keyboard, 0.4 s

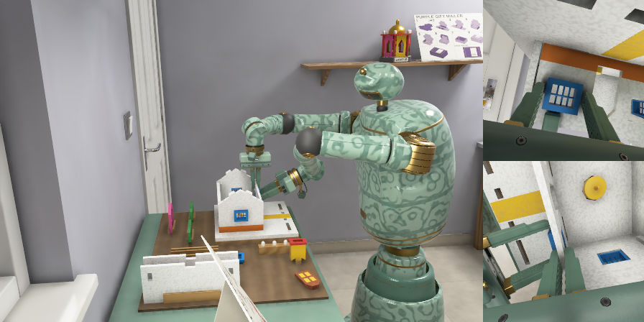R 37 536 1542, 0 100 0, -100 0 -7, 6. L 60 571 1536, -91 42 -7, 8 0 -100, 51. Base. Camera 1479, -1 28 96, 100 3 0

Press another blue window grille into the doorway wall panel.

R> a1 z14 L> a1 f27 w1
